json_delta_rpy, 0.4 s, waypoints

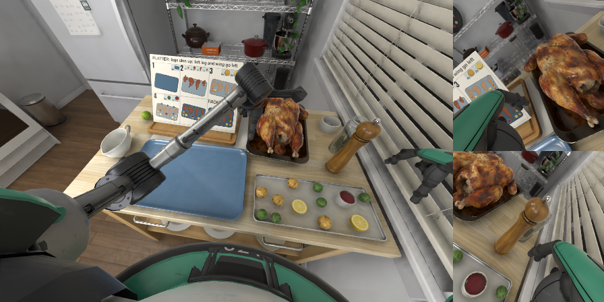R 361 -425 195, 0 -1 -100, 100 0 0, 96, tips 15 -12 123, 24 105 124, 6 106 125, -10 40 67, -22 39 60. L 497 -8 214, 0 0 -100, -100 0 0, 96, tips 15 12 123, 24 -105 124, 6 -106 125, -10 -40 66, -21 -39 60. Base. Head 9 50. Camera 78 17 572, 63 9 -77, 15 -99 0

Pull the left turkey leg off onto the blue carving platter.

{"right": {"position": {"x": 0.4, "y": -4.2, "z": -2.1}, "rotation": {"roll": 0.3, "pitch": 0.1, "yaw": 0.0}, "thumb": {"thumb_x": -0.1, "thumb_y": 0.3, "thumb_z": 0.1}, "index": {"index_x": -0.6, "index_y": 0.3, "index_z": -0.1}, "middle": {"middle_x": -0.1, "middle_y": 0.0, "middle_z": 0.0}, "ring": {"ring_x": -0.2, "ring_y": 0.1, "ring_z": 0.5}, "little": {"little_x": 0.3, "little_y": 0.0, "little_z": -0.2}}, "left": {"position": {"x": 0.3, "y": -4.4, "z": -0.2}, "rotation": {"roll": 0.3, "pitch": 0.0, "yaw": 0.0}, "thumb": {"thumb_x": 0.0, "thumb_y": -0.3, "thumb_z": 0.1}, "index": {"index_x": -0.4, "index_y": -0.2, "index_z": -0.1}, "middle": {"middle_x": -0.4, "middle_y": 0.0, "middle_z": 0.0}, "ring": {"ring_x": 0.0, "ring_y": -0.1, "ring_z": 0.0}, "little": {"little_x": 0.2, "little_y": 0.0, "little_z": -0.2}}, "base": {"forward": 4.8, "left": -21.3, "turn_left": -0.1}}
